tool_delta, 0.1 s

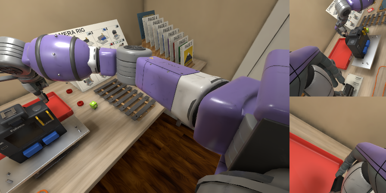R -398 325 348, 0 100 0, -67 0 74, 18, tips 15 24 124, 15 69 125, 6 45 63, -10 43 56. L -395 115 -114, 0 100 0, 18 0 -98, 14, tips 15 -32 124, 23 -61 126, 7 -62 125, -10 -40 66. Base. Head -50 43. Camera 434, 0 68 73, 100 0 0

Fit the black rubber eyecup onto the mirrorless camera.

R500501500500500500485t502518495i503482495m500500500r500500500 L500499500t500500500i499500500r500500500 B500500500
